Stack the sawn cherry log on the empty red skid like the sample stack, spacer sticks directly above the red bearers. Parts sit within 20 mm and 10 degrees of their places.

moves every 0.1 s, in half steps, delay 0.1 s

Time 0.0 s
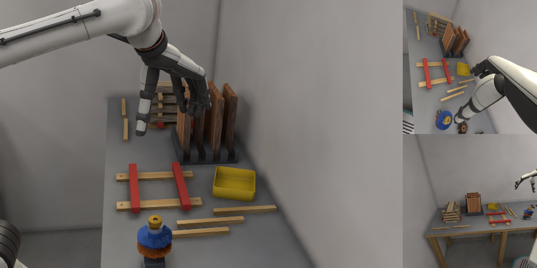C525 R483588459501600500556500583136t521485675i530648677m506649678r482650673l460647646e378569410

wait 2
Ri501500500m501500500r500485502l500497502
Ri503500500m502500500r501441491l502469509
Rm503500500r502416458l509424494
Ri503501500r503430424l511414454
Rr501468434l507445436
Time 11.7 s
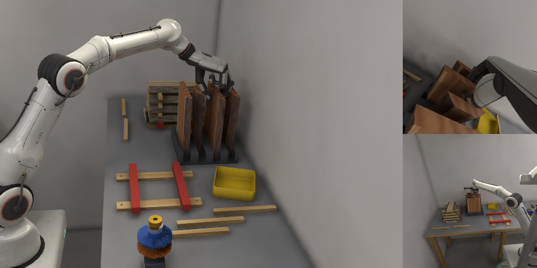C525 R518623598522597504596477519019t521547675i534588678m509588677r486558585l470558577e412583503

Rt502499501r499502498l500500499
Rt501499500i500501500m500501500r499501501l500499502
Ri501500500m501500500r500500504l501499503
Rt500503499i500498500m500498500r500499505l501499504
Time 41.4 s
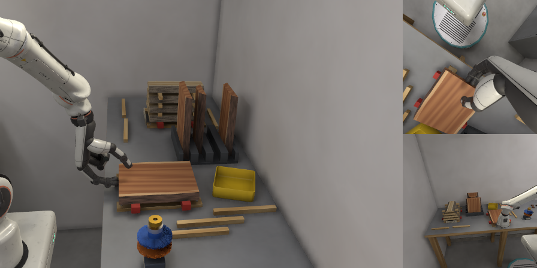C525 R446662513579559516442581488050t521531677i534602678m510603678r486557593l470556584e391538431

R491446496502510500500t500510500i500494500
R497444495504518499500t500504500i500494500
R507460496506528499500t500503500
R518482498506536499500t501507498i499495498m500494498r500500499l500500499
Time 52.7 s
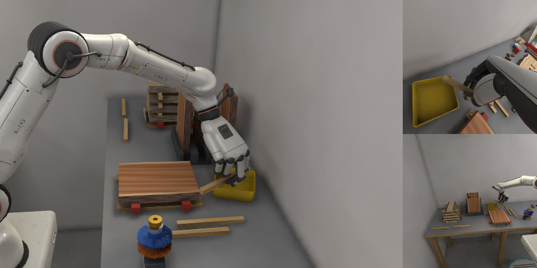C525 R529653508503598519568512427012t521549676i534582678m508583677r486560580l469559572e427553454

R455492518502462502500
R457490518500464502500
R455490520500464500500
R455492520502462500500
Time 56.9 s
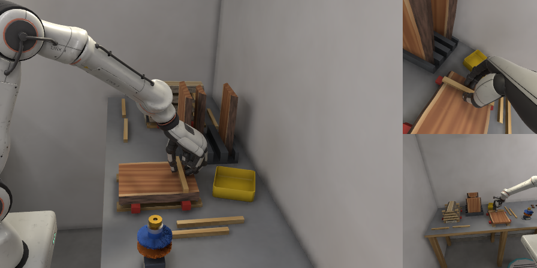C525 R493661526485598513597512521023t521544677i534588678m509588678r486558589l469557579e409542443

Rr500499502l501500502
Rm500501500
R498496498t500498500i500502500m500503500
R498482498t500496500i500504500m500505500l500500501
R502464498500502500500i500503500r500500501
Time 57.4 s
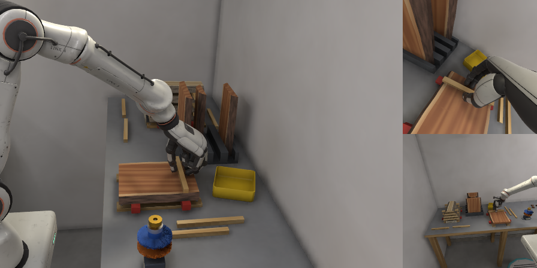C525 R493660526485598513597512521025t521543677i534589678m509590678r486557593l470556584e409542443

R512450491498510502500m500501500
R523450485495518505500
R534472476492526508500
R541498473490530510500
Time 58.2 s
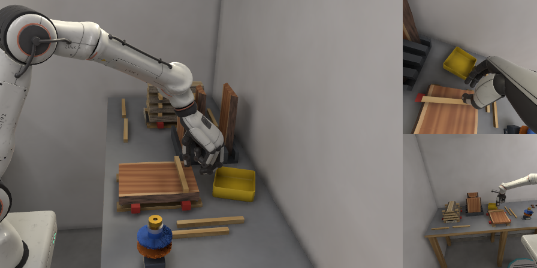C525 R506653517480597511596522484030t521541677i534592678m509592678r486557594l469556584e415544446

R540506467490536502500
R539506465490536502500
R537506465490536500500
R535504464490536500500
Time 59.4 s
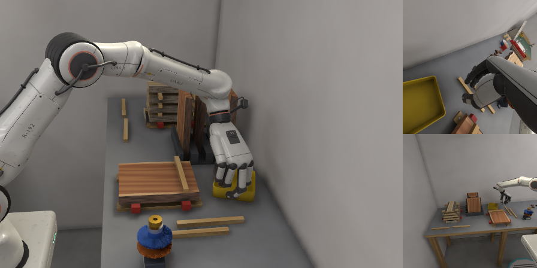C525 R530656495491599506552510415030t521541677i534592678m509592678r486557594l469556584e435558456

R521500467492534492500
R521504467492534492500
R516526470492530493500
R511546477495524495500
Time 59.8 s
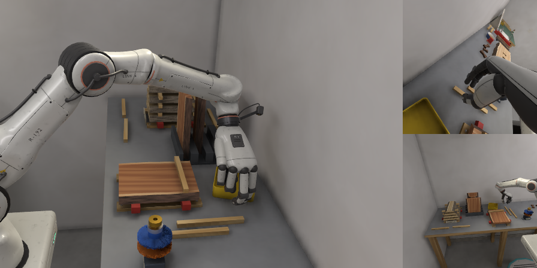C525 R535657488498600502528503404030t521541677i534592678m509592678r486557594l469556584e440564459

R505546487497512497500
R501534494
R500518498
R498504498500500500500
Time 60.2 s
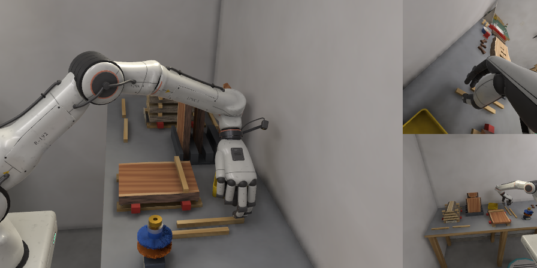C525 R537666486500600501521500402030t521541677i534592678m509592678r486557594l469556584e445569460

hold
hold
hold
hold
R497512497
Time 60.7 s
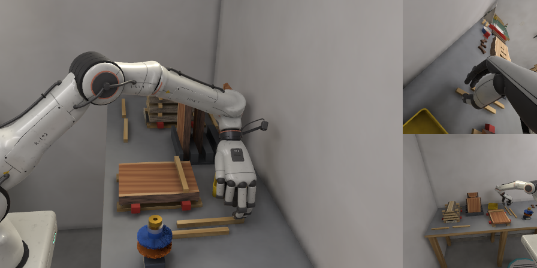C525 R537666486500600500521500402030t521541677i534592678m509592678r486557594l469556584e445569461

R495524497
R495532497500498500500
R496530499
R495526497
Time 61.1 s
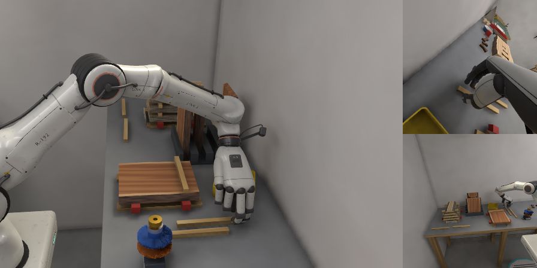C525 R536672486500600500521500402030t521541677i534592678m509592678r486557594l469556584e445570461

R497518497500500500500
R500514498
R500512498
R498510498t501500500
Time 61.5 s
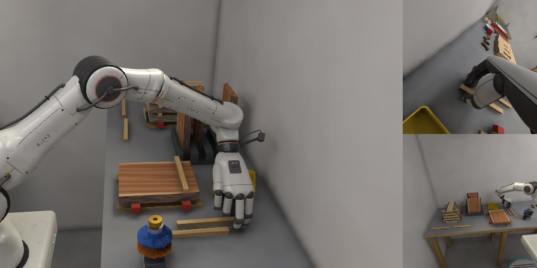C525 R536675486500600500521500402030t520541677i534592678m509592678r486557594l469556584e446572462

hold
hold
Rt501505500i500495500m500495500
hold
Rm500495500
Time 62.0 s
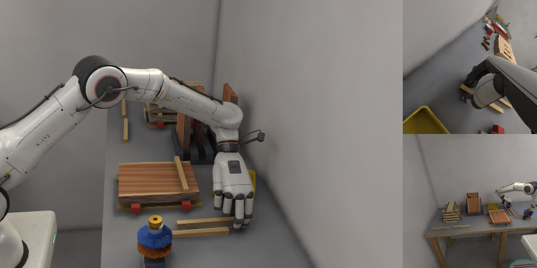C525 R536675486501600501521500402027t520541677i534591678m509590678r486557594l469556584e446572462

Rt501506500i500494500m500495500
R497510495t502506500m500495500
Rt502507500i500494500m500495500
Rt502508499i500494500m500495500
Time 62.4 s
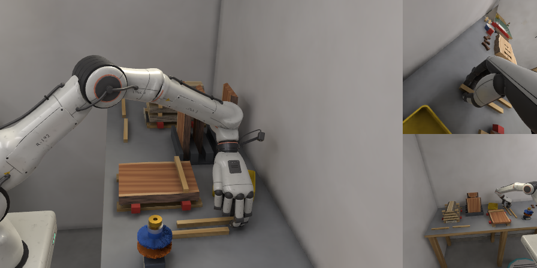C525 R536675486501600501522501402019t520544678i534584678m509583678r486557594l469556584e446571462

Rt501509499i500494500m500495500
Rt501510499i500493500m500498500
Rt501505499i500497500
Rt502509497i499497498m500498498r500500499l501500499
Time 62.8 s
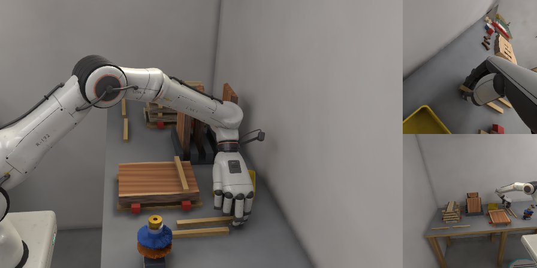C525 R536675486501600501521501402013t520545678i534579679m509580679r486557594l469556584e446571462

Rt502513496i499497498m500496498r500500496l501500497
Rt502516496i499495498m500495498l501501496
Ri499495498r500500496l501501496
R497502495r500500496l501501496
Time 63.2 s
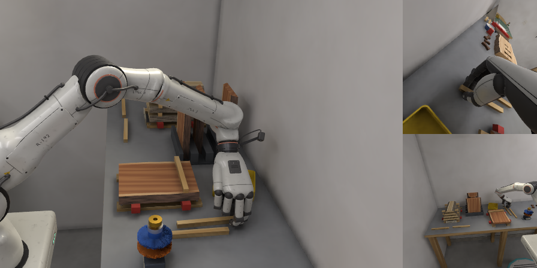C525 R536675486500600501521501402011t520546677i534578678m509580678r486557590l470556581e446571462

R497486495m499495498r500500496
R493458497498498500500r500501496l500501497
R489424505498494500500t502513496i498494498r500501496l500501497
R472408514500486500500
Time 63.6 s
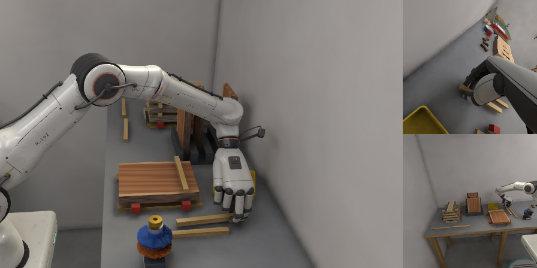C525 R535670486500600500523500403011t520547677i534579678m509580678r486557585l470557577e445570461

R454410524500476500500r500501496l500501497
R441416531500468500500
R432422537500464500500
R429432538498464500500i499493498r499502498l500501498
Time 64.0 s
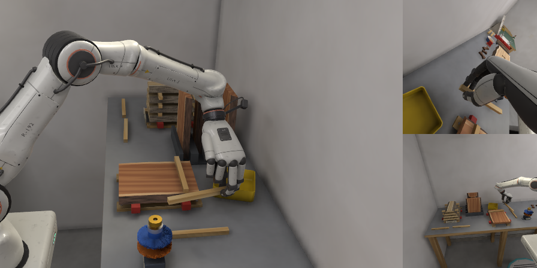C525 R525651492500600501541500409011t521547677i534580678m509580678r486558581l469559574e433558457

R429440538498462500500
R430450538500462502500
R429460538500464502500t501513497m500494497r500502499
R429470538500464502500
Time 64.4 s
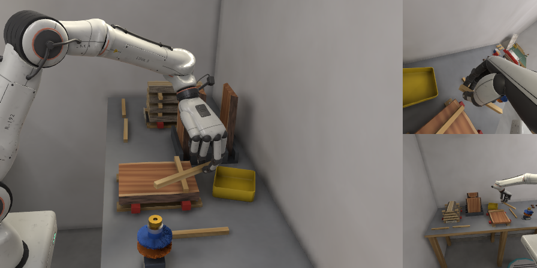C525 R510639501501600500565499424011t520547677i534579679m509580678r486560580l469560572e418547452

R429478538502462502500
R429486538502462502500
R429496538500464502500
R429504538500464502500
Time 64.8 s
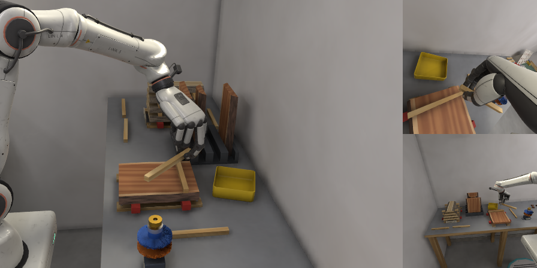C525 R494636510500600500584500446011t520547677i534579679m509580678r486561579l469560572e406542445

R430512536502462502500
R430518536502462502500
R429524538502462502500
R429526538502462502500
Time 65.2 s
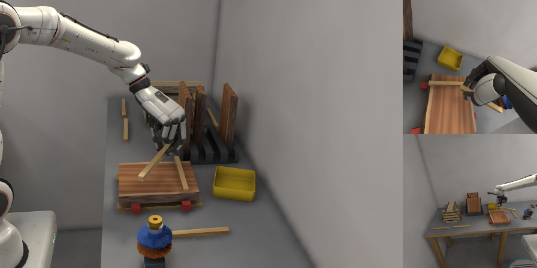C525 R481638518500600499595500468011t520547677i534579679m509580678r486561579l469560572e399540440

R429526538502462502500
R430524538502464502500
R430526538500464502500
R434530535500466502500
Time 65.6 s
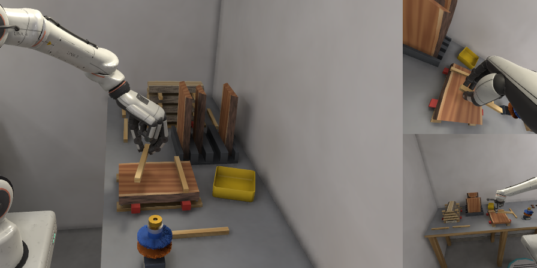C525 R463645528501600499600499500011t520547677i534579679m509580678r486561579l469560572e395538436

R443534531502470502500
R460538523502478502500
R480538511502488502500
R496526501
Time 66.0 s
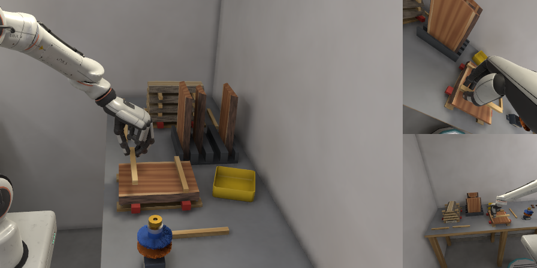C525 R453653534501600499598499520011t520547677i534579679m509580678r486561579l469560572e393539437

R501512496
hold
hold
R505506497500504500500
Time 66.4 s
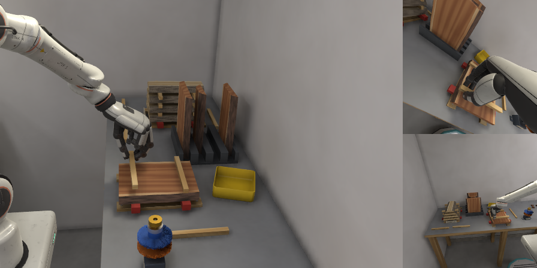C525 R452656534500600500598500521011t520547677i534579679m509580678r486561579l469560572e394539438

R509516494500506500500
R509522494500506500500
R507520494
R503516495500502500500
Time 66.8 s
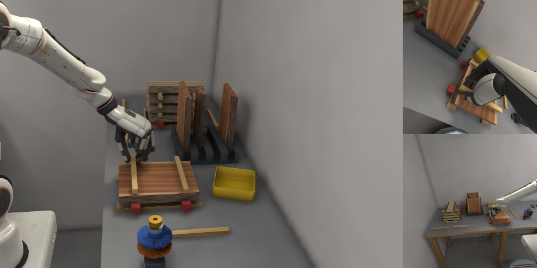C525 R454659533500600500599500517011t520547677i534579679m509580678r486561579l469560572e395539440

R502512498
R500506498
hold
hold
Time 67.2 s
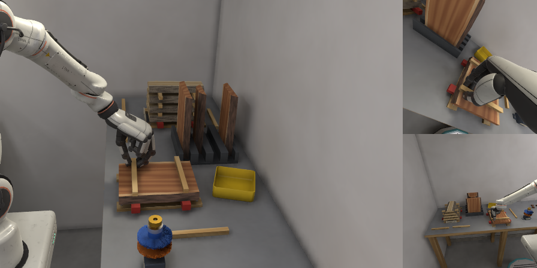C525 R454662533500600500599500517011t520547677i534579679m509580678r486561579l469560572e395540442

Rt501510497i499495498m499495498
Rt500503499i500498499m500498499
Rt500499500i500501500m500501500
Rt500499500i500502500m500502500
Rt500499500i500502500m500502500
Rt500498500i500503500m500503500
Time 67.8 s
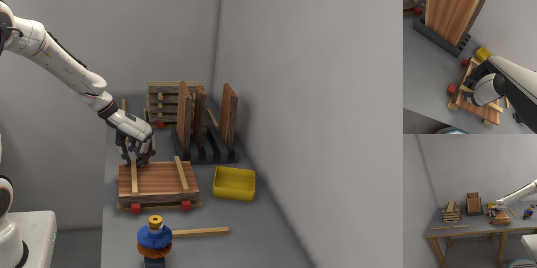C525 R454662533500600500599500517014t520545678i534581679m509581678r486561579l469560572e395540442

Rt500495500i500507500m500506500r500499502l500499502
Rt501497500i499507500m500506500
Rt501500499r500497508l501497507
Rt501502499r500498506l501498504
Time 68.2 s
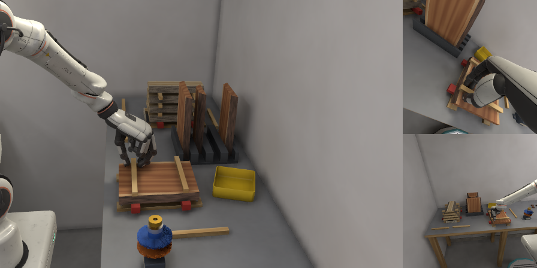C525 R454662533500600500599500517024t520541678i534587678m509587678r486560581l469559573e395540442

Rr500496506l501498508
Rt500501500r500497505
Rr500498504l501499506
Rr500500503
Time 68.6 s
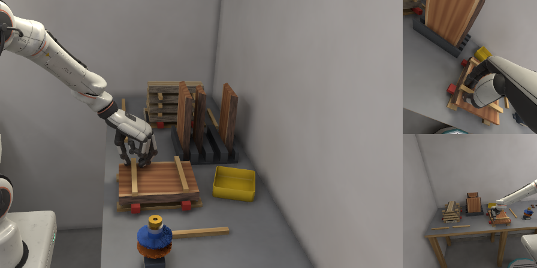C525 R454662533500600500599500517024t521543677i533589678m509589678r486556589l469556582e395540442

Rr500501502
R500496498t500498500i500502500m500503500r500501502
R500484498t500494500i500506500m500507500
R500466498r499501501
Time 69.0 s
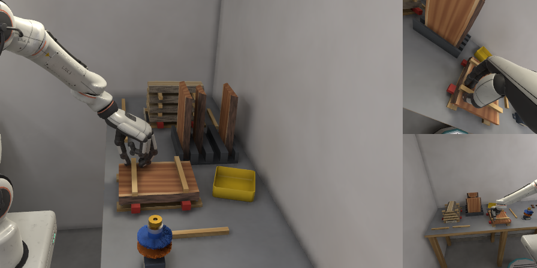C525 R454661533500600500599500517024t521544677i533589678m509589678r486556592l470555585e395540442

R500440498
R500420500
R500406500
R502398502
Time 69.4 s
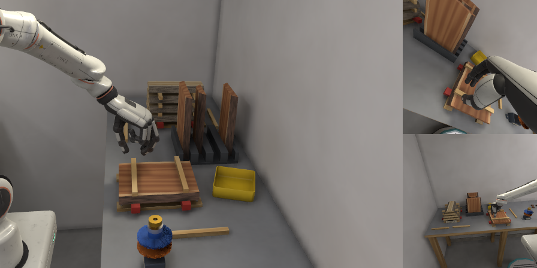C525 R454647533500600500599500516036t521538677i533595678m509595678r486557593l470555585e393538436

R508396508500500500500
R517398521500500498500
R529414539501500496500
R543428554501498494500
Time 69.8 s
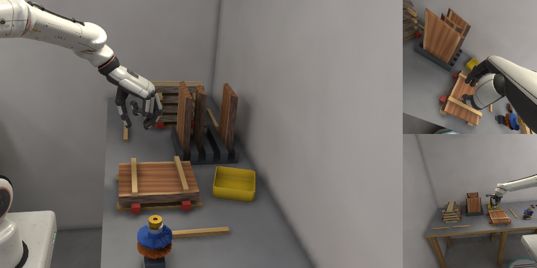C525 R457626536501600501599498516036t521538677i533595678m509595678r486557593l470555585e391538431

R553444566500498492500
R559458573502498489500
R559468575504498489500
R560468577504498489500
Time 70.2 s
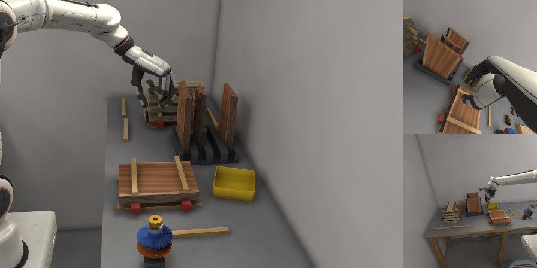C525 R468614552507600501598493518036t521538677i533595678m509595678r486557593l470555585e396540442

R560468577503498487500
R560468577505498487500
R560468577506498489500
R560472577506498489500
